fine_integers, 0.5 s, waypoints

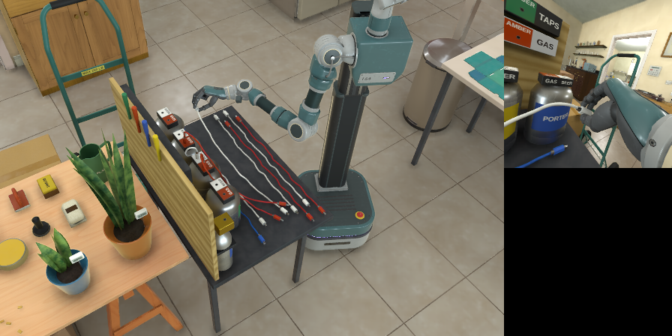R -75 -677 865, 26 -71 -66, -28 -70 65, 11, tips 13 31 124, 23 56 126, 6 58 125, -10 43 56, -22 42 51. Base. Camera 1500 -564 2334, -64 5 -77, 7 100 1
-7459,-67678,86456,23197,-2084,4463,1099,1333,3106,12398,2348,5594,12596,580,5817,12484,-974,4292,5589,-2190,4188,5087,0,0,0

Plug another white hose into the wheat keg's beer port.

-1199,-66327,92388,19295,-7847,6368,0,1798,5203,11597,2093,4313,12093,544,5018,12148,-1024,4248,5601,-2128,4100,5152,1,11,0
